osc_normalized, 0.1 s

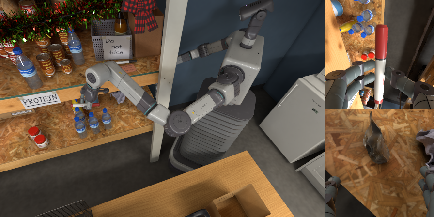R 572 -15 774, 24 51 -83, 96 -3 26, 126, tips 0 -75 146, 12 74 147, -12 74 147. L 634 604 1203, 42 9 -90, -67 70 -24, 12, tips 0 15 145, 12 -15 146, -12 -14 145. Camera 104 1048 1937, 19 -62 -76, -91 -39 10

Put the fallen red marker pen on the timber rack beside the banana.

[0.000, 0.000, 0.000, 0.000, 0.000, 0.000, -1.00, 0.000, 0.000, 0.000, 0.000, 0.000, 0.000, 0.000, 0.000, 0.000, -0.043, -0.097, 0.099, -0.102, 0.001, -0.017, 1.00, 0.000, 0.000, 0.000, 0.000, 0.000, 0.000, 0.000, 0.000, 0.000]
